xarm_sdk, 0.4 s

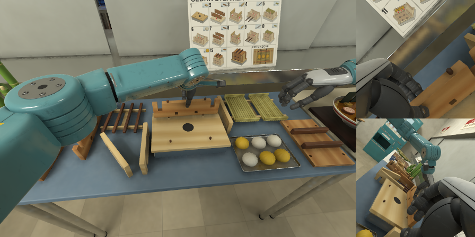R 502 -378 208, 8 40 -91, 18 90 41, 23, tips 15 28 124, 24 66 125, 6 66 125. L 630 -85 134, 2 1 -100, -100 -2 -2, 11, tips 15 -34 124, 24 -59 126, 7 -60 125. Base. Head -5 45. Camera 178 -8 496, 71 -7 -70, -9 -100 0
right.set_servo_cartesian([502.1, -378.0, 208.0, 156.1, 0.3, 168.8])
right.set_gripper_position(201)
right.move_thumb(15.2, 27.9, 124.4)
right.move_index(23.6, 65.7, 124.9)
right.move_middle(6.0, 65.6, 125.5)
left.set_servo_cartesian([630.2, -84.7, 134.3, -178.7, 0.4, -88.7])
left.set_gripper_position(98)
left.move_thumb(15.3, -33.6, 124.5)
left.move_index(23.6, -59.4, 125.6)
left.move_middle(6.8, -60.0, 125.3)
base.move(0.0, 0.0, 0.0)
head.move(-5.4, 44.6)

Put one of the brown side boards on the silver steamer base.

right.set_servo_cartesian([501.9, -378.1, 208.1, 156.1, 0.3, 168.7])
right.move_thumb(15.2, 27.4, 124.5)
right.move_index(23.6, 66.1, 124.7)
right.move_middle(6.1, 65.8, 125.5)
left.set_servo_cartesian([630.0, -85.2, 125.9, -178.6, 0.4, -88.7])
left.set_gripper_position(0)
left.move_thumb(17.1, -48.1, 120.0)
left.move_index(22.6, -51.9, 123.3)
left.move_middle(6.1, -53.8, 123.0)
base.move(0.0, 0.1, 0.0)
head.move(-5.5, 44.6)
